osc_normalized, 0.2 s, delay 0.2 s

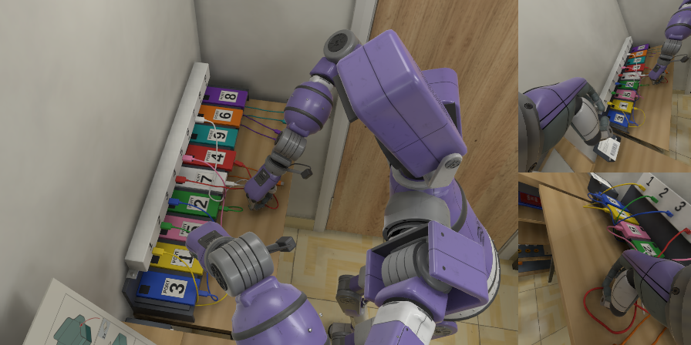R 375 -135 868, -3 -2 -100, 73 68 -4, 0, tips 14 40 105, 20 48 107, 7 45 63, -10 43 55. L 392 233 1263, 0 0 -100, -71 70 0, 5, tips 17 -32 106, 18 -62 108, 6 -43 74, -10 -41 66. Base. Camera 256 595 2078, 10 -57 -82, -98 -17 0

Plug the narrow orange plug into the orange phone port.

[0.000, 0.000, 0.000, 0.000, 0.000, 0.000, 1.00, 0.000, 0.000, 0.000, 0.000, 0.000, 0.000, 0.000, 0.000, 0.000, 0.000, 0.000, 0.000, 0.000, 0.000, 0.000, 0.000, 0.000, 0.000, 0.89, 0.000, 0.000, 0.000, 0.000, 0.000, 0.000, 0.000, 0.000, 0.000, 0.000, 0.000, 0.000, 0.000, 0.000, 0.000]
